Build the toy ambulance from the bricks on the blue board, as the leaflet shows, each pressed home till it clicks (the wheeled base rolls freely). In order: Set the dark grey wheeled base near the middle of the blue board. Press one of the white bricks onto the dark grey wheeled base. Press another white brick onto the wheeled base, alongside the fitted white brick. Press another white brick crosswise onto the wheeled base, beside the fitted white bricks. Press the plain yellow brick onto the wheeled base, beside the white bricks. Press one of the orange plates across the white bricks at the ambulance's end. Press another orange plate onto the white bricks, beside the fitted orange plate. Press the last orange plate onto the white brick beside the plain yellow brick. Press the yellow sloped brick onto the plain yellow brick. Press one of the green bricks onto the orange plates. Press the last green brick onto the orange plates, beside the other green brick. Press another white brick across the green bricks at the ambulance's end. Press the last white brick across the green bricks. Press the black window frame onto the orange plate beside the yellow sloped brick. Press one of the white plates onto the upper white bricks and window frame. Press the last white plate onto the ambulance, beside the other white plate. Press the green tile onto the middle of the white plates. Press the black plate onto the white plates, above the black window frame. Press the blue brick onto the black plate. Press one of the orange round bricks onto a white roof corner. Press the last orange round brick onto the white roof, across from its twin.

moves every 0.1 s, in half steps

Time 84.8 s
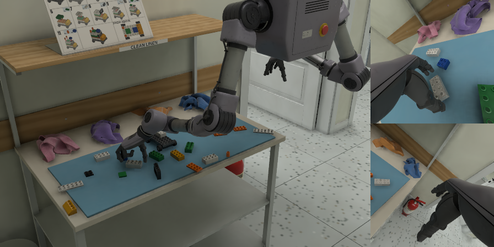C527 R610677728500600500440500580096t515488623i526605624m505606625r484606622l460602603e676652650 L445726614500600500599500485083t515502624i525404626m505404625r489460566l473463559e528653558

L501526504
L500520502
hold
L500504500
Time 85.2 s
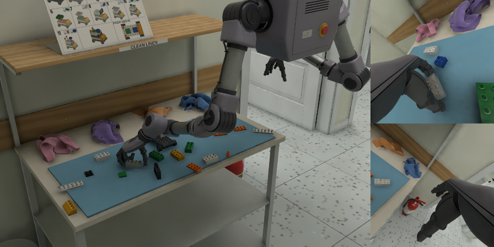C527 R610677728500600500440500580096t515488623i526605624m505606625r484606622l460602603e676652650 L444729615500600500599500485083t515502624i525404626m505404625r489460566l473463559e529655561

hold
hold
L500500498t500497500i500501500m500502500
Lt500494500i500505500m500505500
L498500498t500491500i499508500m500509500
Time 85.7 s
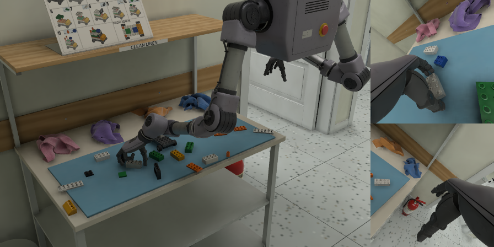C527 R610677728500600500440500580096t515488623i526605624m505606625r484606622l460602603e676652650 L445730615500600500599500485078t515499624i525406626m505406625r489460566l473463559e529655561

Lt500490500i499510500m500510500
Lt500489500i499510500m500511500
L500496500t500488500i499511500m500511500
L501484504t500495500i500502500m500502500
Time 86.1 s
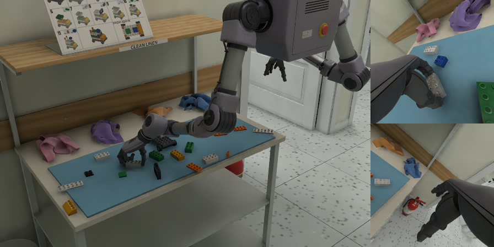C527 R610677728500600500440500580096t515488623i526605624m505606625r484606622l460602603e676652650 L444730614500600500599500485061t515491624i524416626m505416625r489460566l473463559e529655561

L504468511500504500500t501479498i500507499m500507498r500500498l500499498
L511454532500514500500t503465493i499513498m500514496r500500497l500500497
L519446554500524500500t503462491i499517498m500518495
L526452574500532500500t503461490i498520497m500521495r500500497l500500498
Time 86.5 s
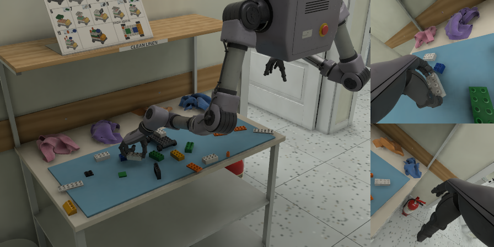C527 R610677728500600500440500580096t515488623i526605624m505606625r484606622l460602603e676652650 L447721620499600500597501476058t515489624i524416625m505416625r489460563l473462557e529654560

L528460584500536500500r500500497l500500498
L529470588500538500500l500500498
L527476586500536498500r500500497l500500498
L529480586500538498500
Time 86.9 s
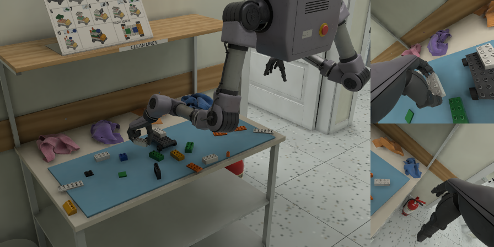C527 R610677728500600500440500580096t515488623i526605624m505606625r484606622l460602603e676652650 L452715635499600500589501455057t514488624i524416625m505416625r489460560l473462555e532658569

L529484586500538500500t504462490r500499497l500499498
L529490586500538500500
L528494584500536498500
L524498573500532498500t505462490r500499499l500499498
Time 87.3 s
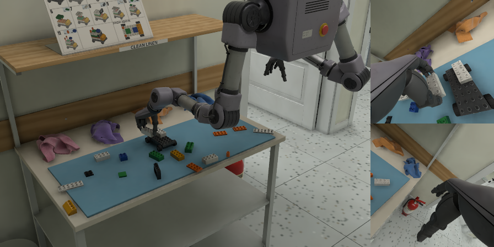C527 R610677728501600500440500580096t515488623i526605624m505606625r484606622l460602603e676652650 L458712653499600500574500433057t514488624i524416625m505416625r488459557l473462553e534660582

L520504560500526500500
L515510543500518500500
L509514528500512500500
L504510513
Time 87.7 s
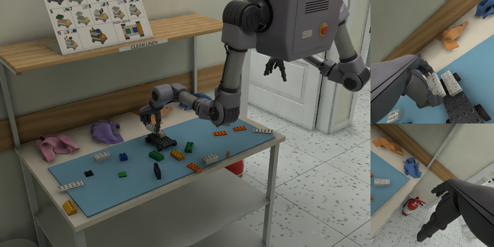C527 R610677728500600500440500580096t515488623i526605624m505606625r484606622l460602603e676652650 L462714665500600499561500421057t515489624i524416625m505416625r488458556l472461551e534661590

L501504504502502500500
hold
L500500498
hold
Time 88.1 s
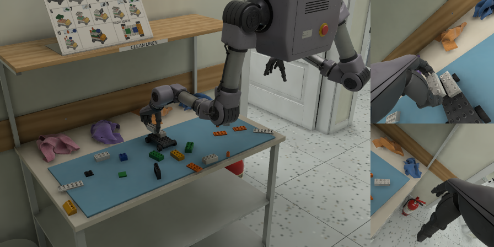C527 R610677728500600500440500580096t515488623i526605624m505606625r484606622l460602603e676652650 L462714666499600500560500420057t515489624i524416625m505416625r488458556l472461551e534661590

hold
hold
L498500498
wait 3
Lr500499499l501502503
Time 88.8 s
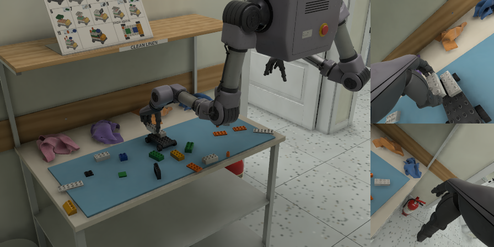C527 R610677728500600500440500580096t515488623i526605624m505606625r484606622l460602603e676652650 L462714665499600500560500420057t515489624i524416625m505416625r488458556l472461551e534661590

hold
Ll501502503
hold
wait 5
L500506500498500498500
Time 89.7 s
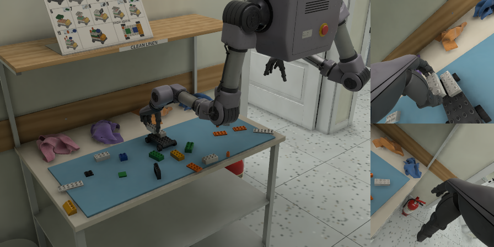C527 R610677728500600500440500580096t515488623i526605624m505606625r484606622l460602603e676652650 L462714665500600500560500420057t515489624i524416625m505416625r488457556l473463554e534661590

L500514498
L500524498
L500530498
L502522502
